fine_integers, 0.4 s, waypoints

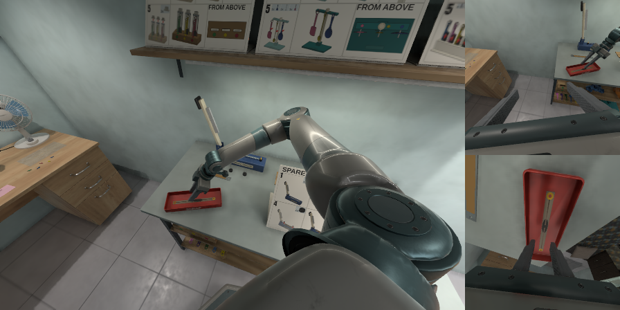R 584 -137 62, 26 44 -86, -86 50 0, 40. L 535 385 343, 57 -52 -63, -62 -78 9, 128. Base. Head -36 43. Camera 122 -48 731, 59 -43 -68, -59 -81 0
58406,-13723,6157,-13227,23015,3629,3968,53514,38539,34305,24351,-7860,11010,12800,0,0,0,-6293,7507

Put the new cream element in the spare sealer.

59480,-19009,13979,-13261,22955,3640,3969,53467,38519,34325,24356,-7868,11021,12800,-11,-18,10,-6284,7511
